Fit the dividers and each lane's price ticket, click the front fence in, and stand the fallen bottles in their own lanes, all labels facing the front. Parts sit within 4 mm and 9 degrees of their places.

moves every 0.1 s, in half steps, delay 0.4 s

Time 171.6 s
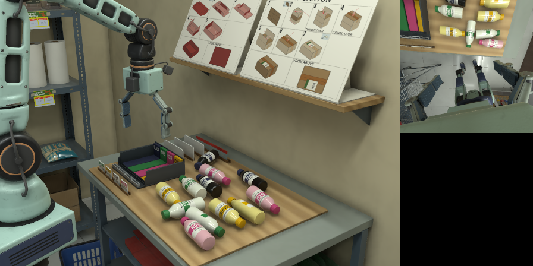C520 R463606539501600499580499439138e406503481

hold
B501502498
B505506492
B511513485
B517519478
B521524471
B525528466
B527531463
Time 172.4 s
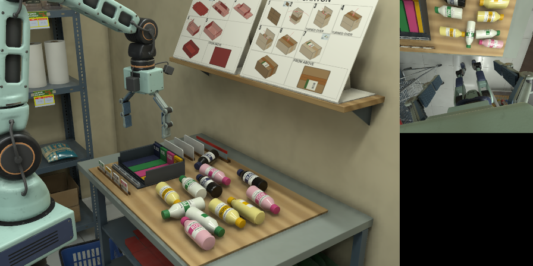C520 R464606540501600500579499438138e406503482

B530533460
B530534458
B529532460
B527530463
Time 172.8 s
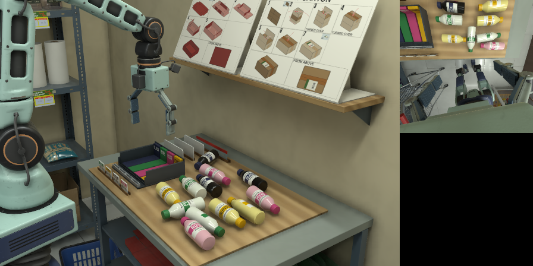C520 R468606547500600499573499431138e405503494

B525528466
B522525470
B517520476
B512514483
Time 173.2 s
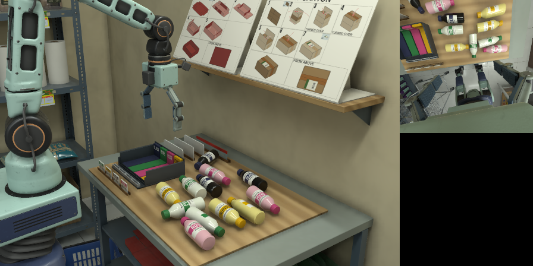C520 R474606557500600499564499423138e405503511

B506507491
hold
hold
hold
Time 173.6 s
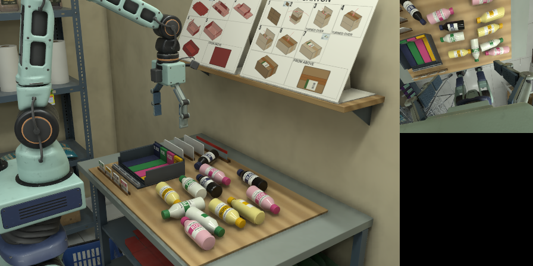C520 R479606563500600499557499418138e406503524

hold
hold
R500502500500498500500
R498506503497496501500
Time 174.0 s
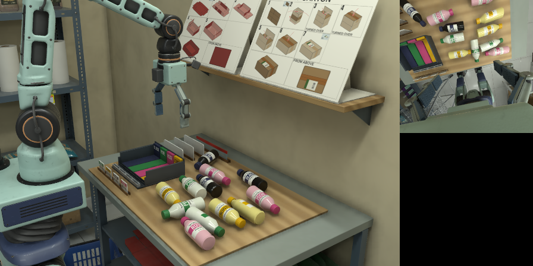C520 R479606563500600499556499417138e407503526

R496514510493490503500
R496522514491484506500
R494530517489478507500
R492536521488472509500e547510515
R490542529488466509500e556514516
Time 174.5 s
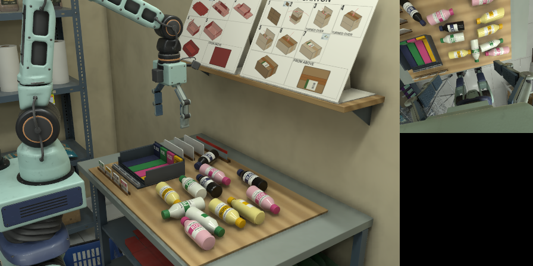C520 R479607564500600498557499418138e407503527

R489546533487462511500e563520520
R485550540487458511500e567526524
R482552545488454512500e572532525
R481554554492450514500e577538524
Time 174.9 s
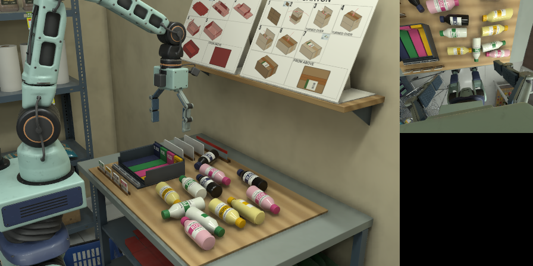C520 R478613567496599490570496429138e415505530

R478554559494450513500e580544523
R476550567500450512500e578548522
R473546575504448512500e577554519
R472542581509450512500e577562516
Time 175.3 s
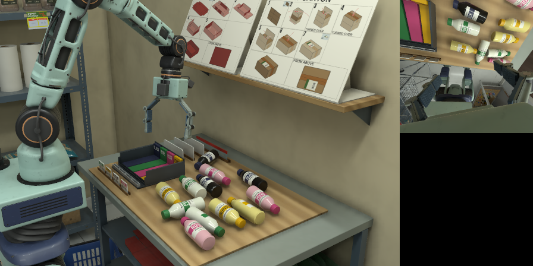C520 R475624576493597477589496455138e430510535

R471536586513454510500e573568514
R469530589517456510500e571572510
R470520592522458511500e566574507
R473510591524464510500e560574506
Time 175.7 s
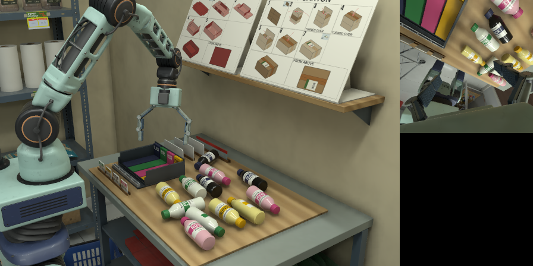C520 R470635591493596472600505493138e448521540

R476502589526470507500e555576503
R483496581526476507500e547574500
R490490578527480505500e542574497
R496486568526484504500e535570496
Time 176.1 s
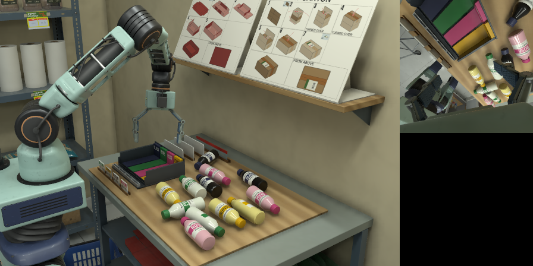C520 R463642610493598480595512528138e463537543

R500482561525488506500e529564494
R504482551523492505500e523556493
R507482542520496503500e519552495
R510484534515498502500e515544495
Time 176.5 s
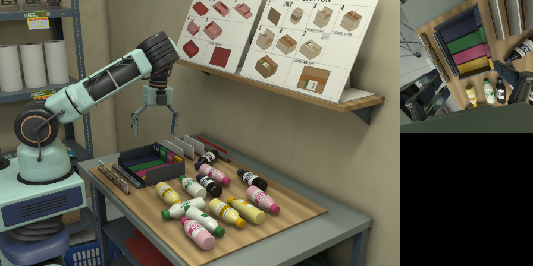C520 R459641629490600497587510548138e474553544

R509486527512498503500e510532495
R507490519511498502500e508524495
R504494509e505516496
R502498504
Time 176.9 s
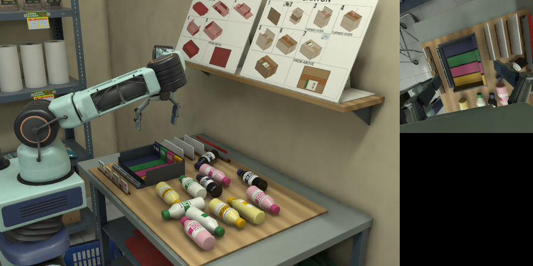C520 R459638640487599511583504555138e479566544

hold
hold
hold
R506514513500500500460
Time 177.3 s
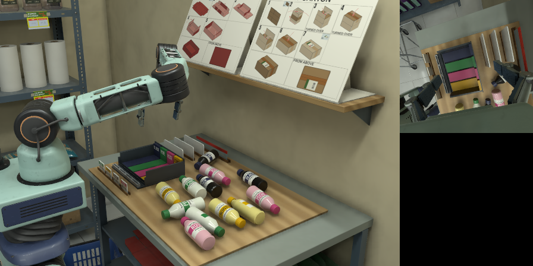C520 R461635645485597520582501557138e481572543

R516530528503502499460
R525548548501502498460
R534560560501500498460e490542555
R537568570501500498460
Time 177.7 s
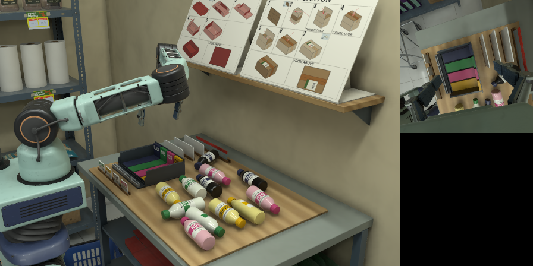C520 R461635645485597520582501557138e481572544

R538568565501500498460
R529554553501500498460
R520538536501502498460
R510518518504502498467
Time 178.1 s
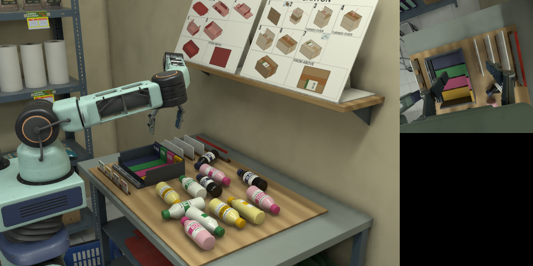C520 R467647656486597520583500556099e479578552

hold
R501498498501500498500
hold
R500504500
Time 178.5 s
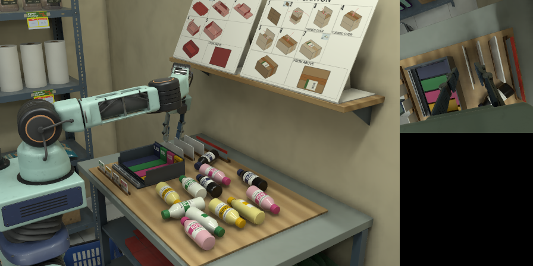C520 R473657666486597520583500556041e475585564

R501520498
R502538497501498498500e504522498
R501546498e504532498
R501544498
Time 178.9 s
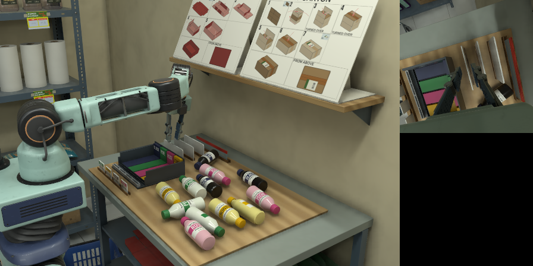C520 R473657666487597521583499556030e475585564

R502526501
R500510500
hold
hold
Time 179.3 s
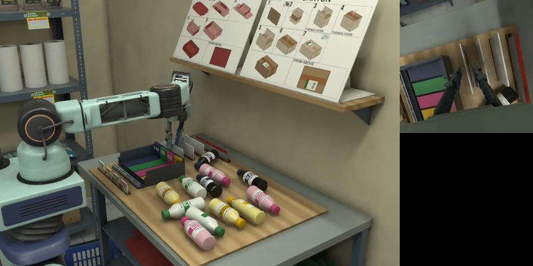C520 R473665666487597521582498557030e476590563

R501500498500500500470
hold
R500500500
hold
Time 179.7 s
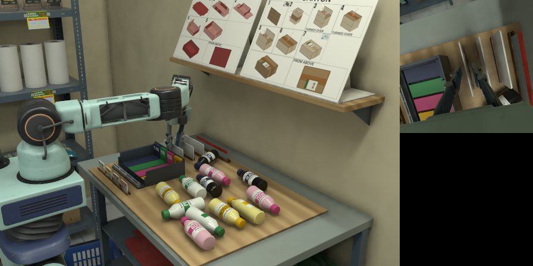C520 R473667666488597521582498557030e476591563

hold
hold
R500496500
R500478500500504500500
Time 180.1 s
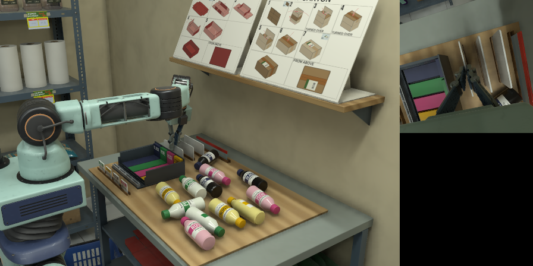C520 R473667666488597521582498557004e476591563

R498452496500510500500
R495424485500532500500
R492406474500556500500e512436461
R489404460499570502500
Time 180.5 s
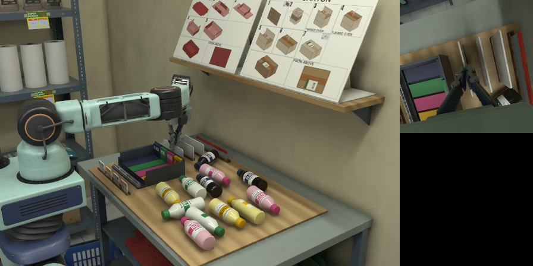C520 R473667666488597521582498557003e476591563

R483416447501576503500
R476442432501578503500e503422438
R471466412499580502500e499432436
R469490401499580502500e494436438
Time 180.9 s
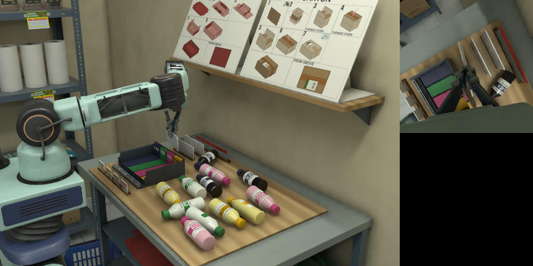C520 R472650662496597525596497529003e478581558

R468506399499580502500e488440446
R470526407498576503500e489456465
R475542419498572503500e489470484
R482544445499556502500e493486500
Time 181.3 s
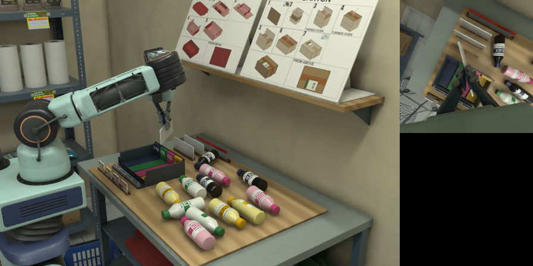C520 R467638645511596525595497470003e478564544

R489536468499538502500
R496520488499518502500
hold
R500500500
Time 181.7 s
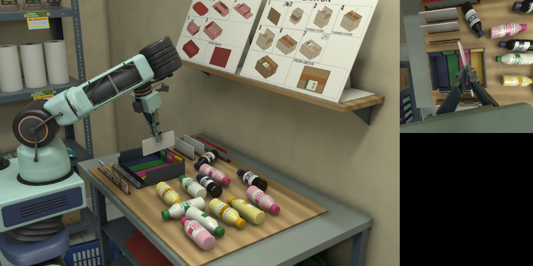C520 R461644626522596517566498425003e476553535

hold
R500504500
R499520502
R499538502498500499500
R499550502e509528520
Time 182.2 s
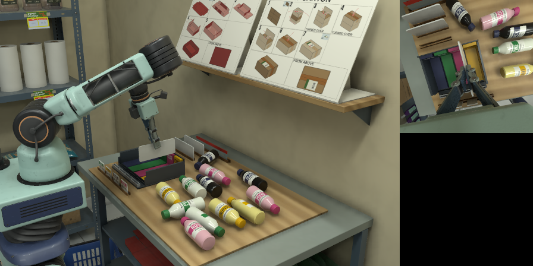C520 R460648624523596514557498418003e475553536

R501554503
R502548501
R500538500
R500528500
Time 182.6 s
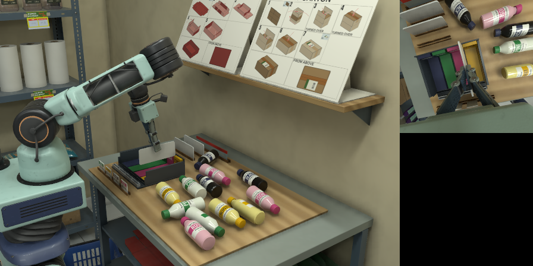C520 R460652624524596513557498418003e476554538

R500522500
R500514500
hold
hold
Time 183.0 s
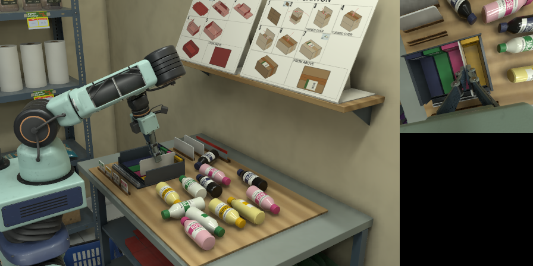C520 R460663624524596513557497418003e477560541

R500500500
hold
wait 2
R500500500500500500524
hold
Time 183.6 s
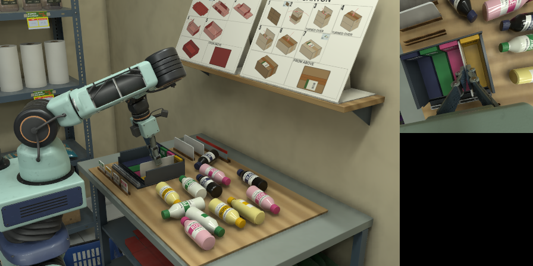C520 R460665624524596513557497418003e478561542

hold
hold
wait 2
R500494500
R500478500
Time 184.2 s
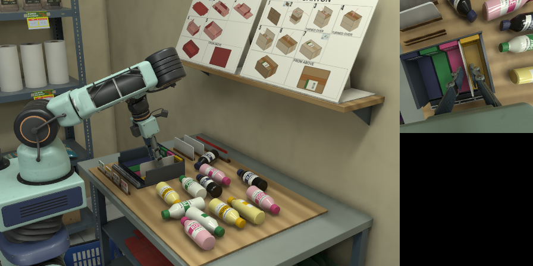C520 R460665624524596513557497418029e478561542

R501458503500494500500
R505442510504482498500e494474475
R515444525506466494500e499484471
R528468550510448492500e508506475
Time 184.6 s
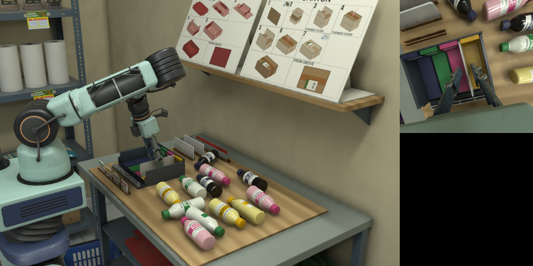C520 R460665624524596513557497418030e478561542

R542488573515434491500e516528477
R547498580517430492500e521544480
R548498583519428493500e523556481
R544498581519428495500e523570489
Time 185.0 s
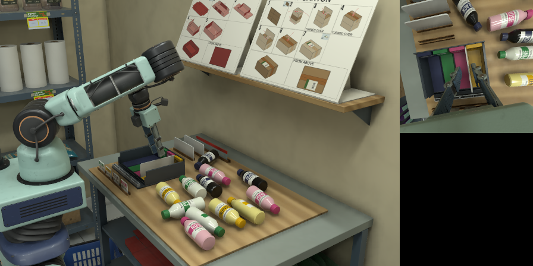C520 R462654627523595519568498426030e477556537

R547500580518428497500e522584499
R545502576519432500500e517594515
R541502574519434500500e509598531
R539508571520436503500
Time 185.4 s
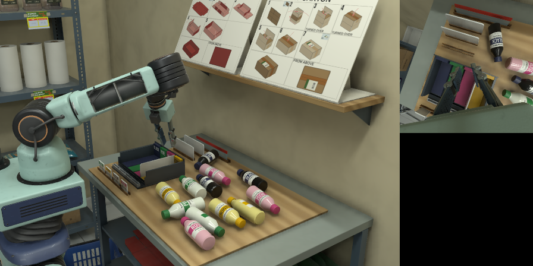C520 R471653643513591539595499469030e481565534

R534518563517438503500
R523526542515452502500
R513524524512468500500
R506514509505486499500
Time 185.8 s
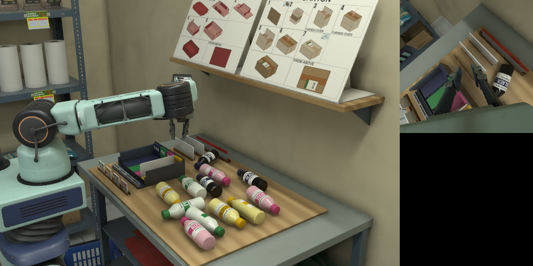C520 R480653660489586550598500521030e484584537

R502504504501496498500
hold
hold
R499522497
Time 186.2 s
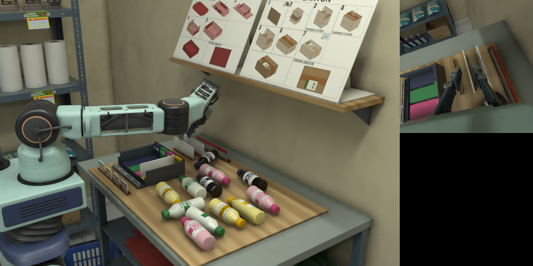C520 R485658670467580550583500555030e481599551

R499544497e498530496
R500552500
R502546501
R500528500
